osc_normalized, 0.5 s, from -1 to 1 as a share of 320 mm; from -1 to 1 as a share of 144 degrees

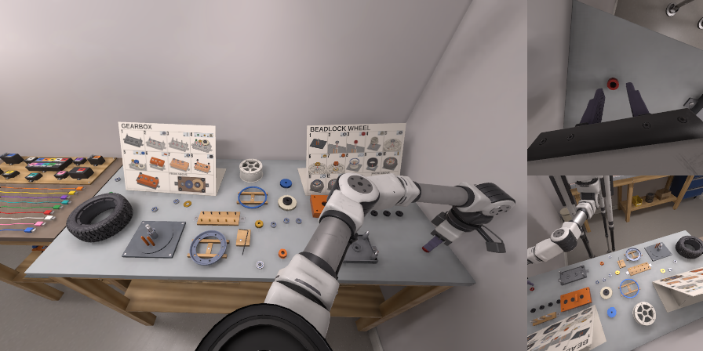R 565 -559 46, 0 1 -100, -49 87 0, 38. Base. Head 0 42. Camera 254 0 626, 74 0 -67, 0 -100 0

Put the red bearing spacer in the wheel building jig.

[0.002, -0.008, -0.035, 0.000, 0.000, 0.000, 0.31, 0.000, 0.000, 0.000, 0.000, 0.000]
